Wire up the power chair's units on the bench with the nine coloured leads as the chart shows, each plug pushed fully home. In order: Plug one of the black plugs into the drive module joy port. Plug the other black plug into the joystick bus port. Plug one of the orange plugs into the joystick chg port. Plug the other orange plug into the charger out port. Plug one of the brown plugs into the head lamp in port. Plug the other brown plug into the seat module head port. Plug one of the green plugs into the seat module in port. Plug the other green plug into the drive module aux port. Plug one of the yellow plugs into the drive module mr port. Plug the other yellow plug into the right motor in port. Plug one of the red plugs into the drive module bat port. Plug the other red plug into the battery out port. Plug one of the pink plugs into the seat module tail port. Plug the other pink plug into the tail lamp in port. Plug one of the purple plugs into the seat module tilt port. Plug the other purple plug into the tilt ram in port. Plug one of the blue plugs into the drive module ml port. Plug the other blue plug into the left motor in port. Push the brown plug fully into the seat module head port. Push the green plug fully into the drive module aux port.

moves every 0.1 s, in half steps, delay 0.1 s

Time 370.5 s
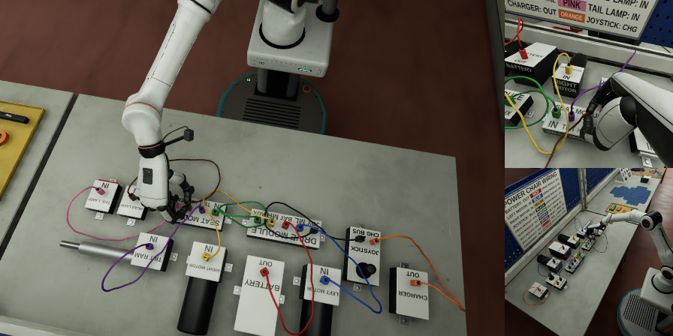C568 R453721308540591486469500405000t525553654i526576657m509564589r486561580l469559572e488616422

R503500503t500500499i500503498m500499505r501495505l502497508
R502498502t500491500i499512499m500498513r500497512l501498506
Rt499489501i498514500m500499508r500498510l501498509
Rt499489501i498511501m499500507
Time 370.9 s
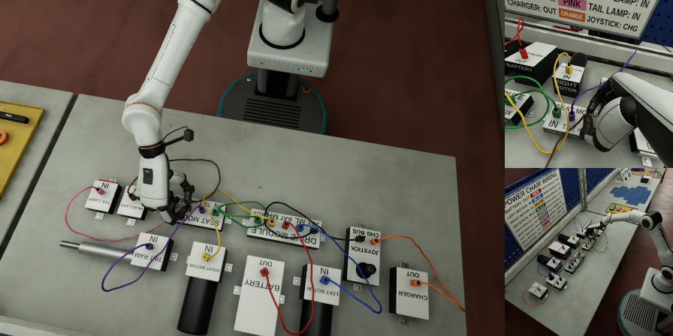C568 R453721308540591487469500405006t525547654i525586656m509562600r486557590l469556580e489616422

R502498502t499496500i499504500m499500507r500500503l501499504
Rm499500508r500500502l500500502
R500496502t500501500i500499500m500500508l500500501
R491480506m500501507
